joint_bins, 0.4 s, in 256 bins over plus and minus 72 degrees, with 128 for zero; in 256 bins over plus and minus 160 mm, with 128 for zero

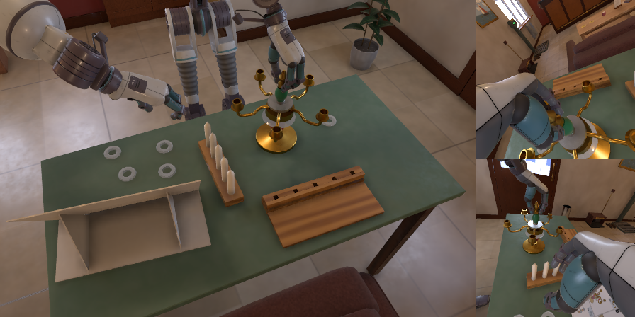R joints 112 69 -121 110 -53 45 143, 534 -264 264, -29 17 -94, 50 87 0, 53, tips 22 21 153, 34 94 155, 9 95 155. L joints 111 38 -121 133 47 -87 125, 526 102 251, 0 1 -100, -92 -38 0, 16, tips 22 -37 152, 35 -74 154, 8 -72 153. Torso joints 550. Base. Camera 1267 -291 941, -58 20 -79, 32 95 0

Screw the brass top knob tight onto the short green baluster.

128 128 128 128 128 128 128 115 128 128 128 128 128 128 128 128 128 132 141 121 130 113 161 86 2 128 128 128 128 128 128 128 128 128 128 128 128 128
